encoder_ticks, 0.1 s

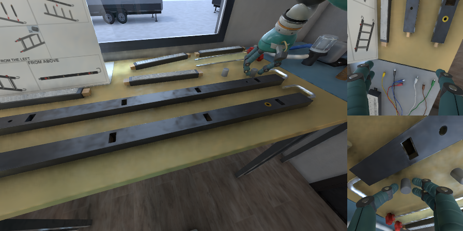R joints 36 59 -22 89 50 -82 -42, 521 -439 24, 26 -13 -96, 44 90 0, 28, tips 0 -23 145, 12 22 146, -12 22 146. L joints 46 101 -42 108 89 -69 31, 428 478 162, 21 6 -98, -97 -9 -21, 126, tips 0 75 145, 12 -74 147, -12 -74 147. Torso joints 472. Base. Head -15 48. Camera 184 -20 241, 65 -17 -74, -26 -97 0
2461,2717,1794,3062,2619,1117,1569,28,0,-23,145,12,22,146,-12,22,146,2567,3192,1566,3276,3065,1268,2404,126,0,75,145,12,-74,147,-12,-74,147,472,0,0,2048,1878,2593

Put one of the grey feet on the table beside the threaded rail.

2461,2717,1794,3062,2619,1117,1568,21,0,-19,145,12,18,146,-12,18,146,2568,3192,1566,3276,3065,1268,2404,126,0,75,145,12,-74,147,-12,-74,147,472,0,0,2048,1879,2592
